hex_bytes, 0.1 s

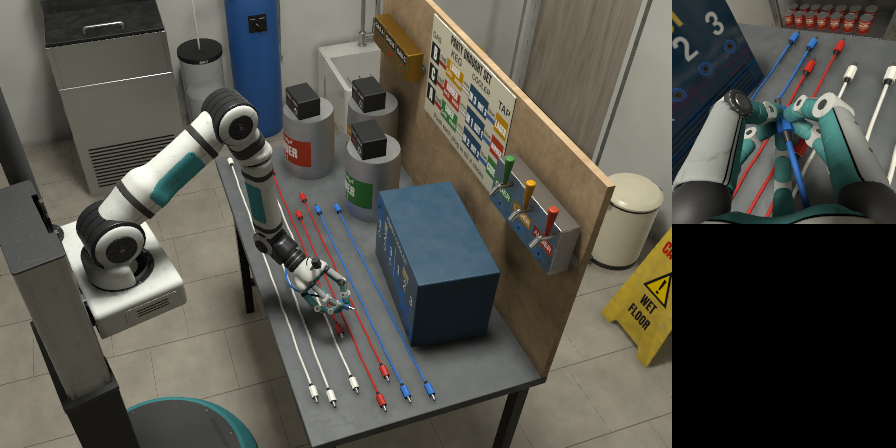R 20 1348 1158, 74 46 -50, -56 83 -6, 14, tips 0 -16 142, 13 -4 141, 10 10 142, -10 11 142, -13 -5 141. Base. Camera 1452, 0 68 74, 100 0 0

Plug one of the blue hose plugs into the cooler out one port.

79B7B680B87277173CFFF8007DB8198267F48258198278267E78268277DA7F4833800800800
